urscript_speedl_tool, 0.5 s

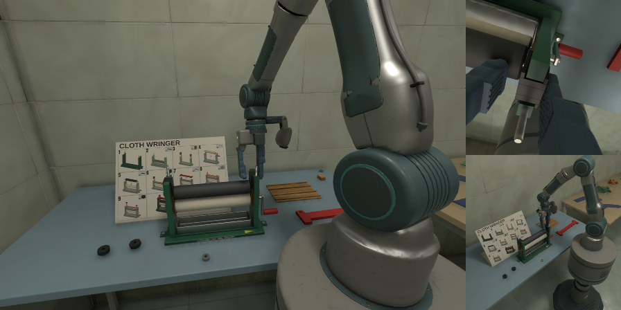R 75 290 637, 4 98 -22, 99 -1 15, 39. Base. Camera 481, -1 33 95, 100 2 0

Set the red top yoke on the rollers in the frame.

speedl(in_tool([0.003, 0.099, -0.102, 0.07, 0.05, 0.40]), a=5)
rq_move(89)
set_base([0.000, 0.000, 0.000])
